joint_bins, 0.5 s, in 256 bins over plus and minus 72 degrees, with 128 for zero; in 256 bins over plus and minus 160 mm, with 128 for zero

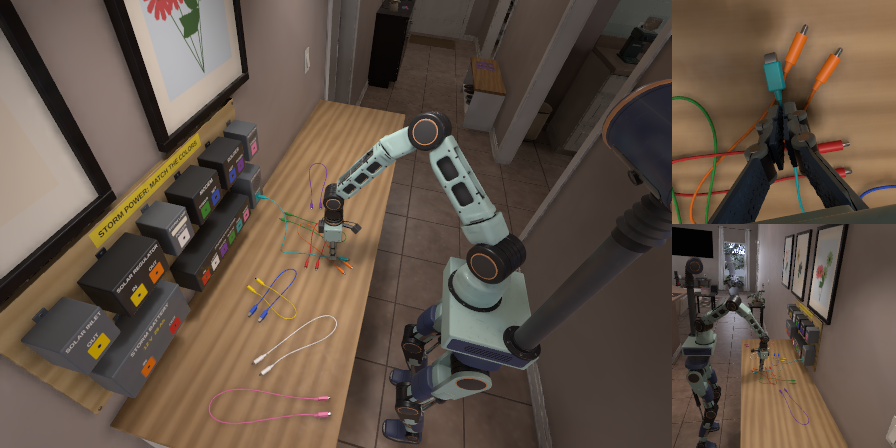R joints 38 48 27 105 -35 38 -2, 478 -147 28, -5 -1 -100, -20 98 0, 2. Torso joints 442. Base. Camera 335 625 992, 13 -69 -71, -97 -25 7

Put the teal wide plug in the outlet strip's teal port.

126 123 128 129 135 131 137 0 128 128 128 128
